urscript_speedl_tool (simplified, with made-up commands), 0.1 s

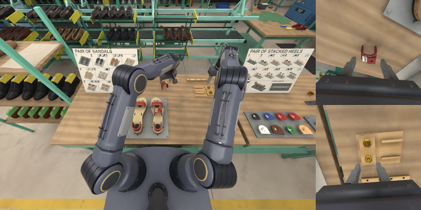R 399 553 576, 0 100 0, -100 0 0, 42. L 54 551 581, -10 95 30, -95 0 -32, 64. Base. Head 0 56. Camera 627, 0 83 56, 100 0 0

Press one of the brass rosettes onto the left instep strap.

right: speedl(in_tool([0.000, 0.000, 0.000, 0.00, 0.00, 0.00]), a=5)
right: rq_move(159)
left: speedl(in_tool([0.034, 0.000, 0.089, -0.04, 0.02, -0.07]), a=5)
left: rq_move(106)
set_base([0.000, 0.000, 0.00])
set_head([0.00, 0.00])
